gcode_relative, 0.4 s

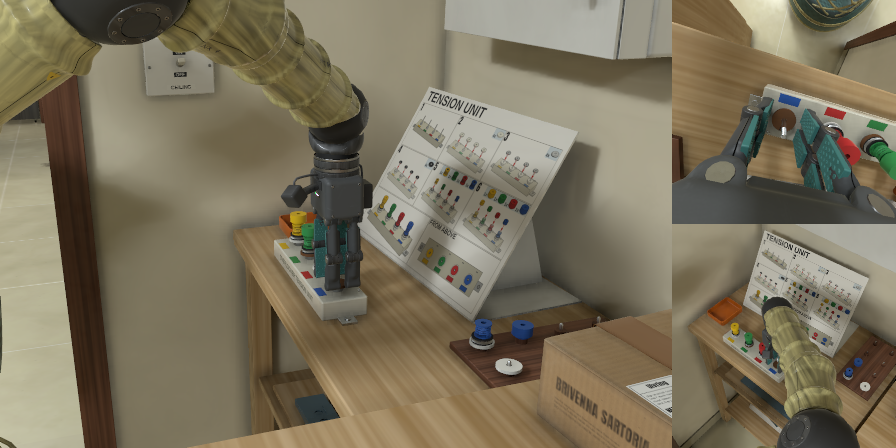R 653 144 21, 1 0 -100, -37 93 0, 39. Camera 700 -866 443, -5 94 -33, 100 5 0

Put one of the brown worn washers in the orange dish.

G91 G1 X-0.1 Y0.1 Z-4.4
